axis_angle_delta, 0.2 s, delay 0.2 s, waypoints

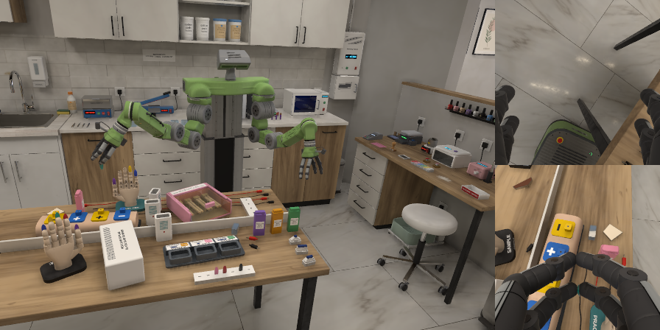R 457 -743 298, 4 -63 -78, -100 -5 -1, 0, tips 19 -8 146, 18 5 146, -18 8 146, -18 -8 146. L 542 278 142, 27 3 -96, 45 -89 10, 126, tips 18 74 147, 18 -74 147, -18 -74 147, -18 74 147. Base. Camera 1899 -664 836, -85 36 -38, 37 93 5

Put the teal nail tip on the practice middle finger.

right position: -0.1 0.7 0.5; rotation: -1.00 0.06 0.00 0.3; thumb: 0.0 0.3 -0.1; index: 0.0 -0.4 -0.2; middle: 0.0 -0.4 -0.2; ring: 0.0 0.4 -0.1
left position: -0.1 0.6 -0.2; rotation: -0.71 0.70 0.02 0.7
base: 1.6 10.2 -5.9
